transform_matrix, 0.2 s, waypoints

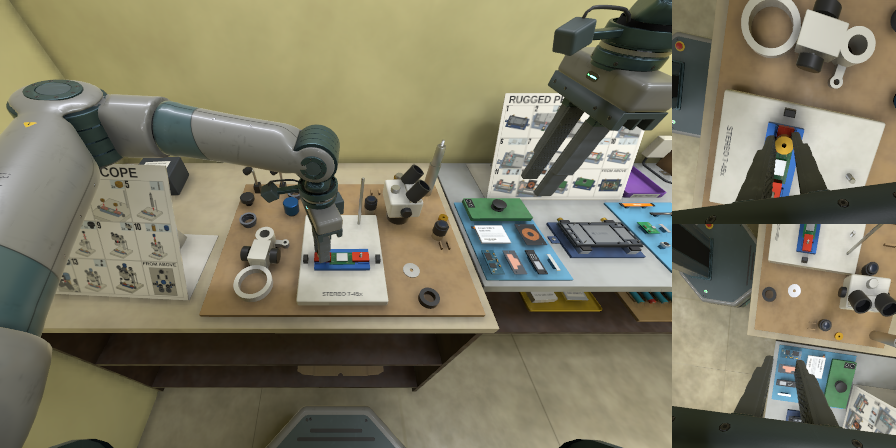R 467 -324 300, 0 0 -100, 100 0 0, 31. L 492 32 72, 0 1 -100, 94 35 0, 23. Base. Head 0 48. Camera 134 -1 565, 67 0 -74, 0 -100 0
right matrix: -0.002 1.000 -0.001 0.467 1.000 0.002 -0.004 -0.324 -0.004 -0.001 -1.000 0.300; gripper: 0.031
left matrix: -0.347 0.938 -0.002 0.492 0.938 0.347 0.006 0.032 0.007 0.000 -1.000 0.072; gripper: 0.023
base: 0.000 0.000 0.000
head: 0.001 0.835

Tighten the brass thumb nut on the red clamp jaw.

right matrix: -0.002 1.000 -0.001 0.467 1.000 0.002 -0.004 -0.325 -0.004 -0.001 -1.000 0.300
left matrix: 0.329 0.944 -0.002 0.492 0.944 -0.329 -0.001 0.030 -0.001 -0.002 -1.000 0.073; gripper: 0.014
head: -0.002 0.834
